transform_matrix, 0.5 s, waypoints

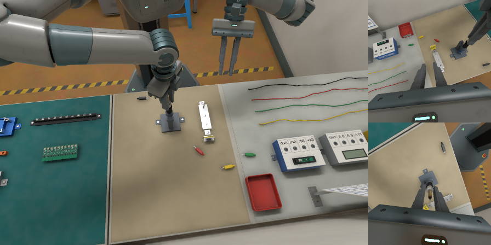R 508 -176 154, 0 0 -100, -55 84 0, 26. L 524 53 209, 47 -32 -82, -56 -83 0, 24. Base. Camera 856 -319 777, -36 22 -90, 50 87 1
right matrix: -0.836 -0.549 -0.004 0.508 -0.549 0.836 0.000 -0.176 0.004 0.002 -1.000 0.154; gripper: 0.026
left matrix: 0.679 -0.560 0.475 0.524 -0.461 -0.828 -0.319 0.053 0.572 -0.002 -0.820 0.209; gripper: 0.024
base: 0.000 0.000 0.000

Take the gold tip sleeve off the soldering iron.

right matrix: -0.836 -0.548 -0.003 0.508 -0.548 0.836 -0.001 -0.176 0.003 0.001 -1.000 0.174
left matrix: 0.679 -0.560 0.474 0.525 -0.461 -0.828 -0.318 0.052 0.571 -0.002 -0.821 0.208
base: 0.000 0.001 0.000
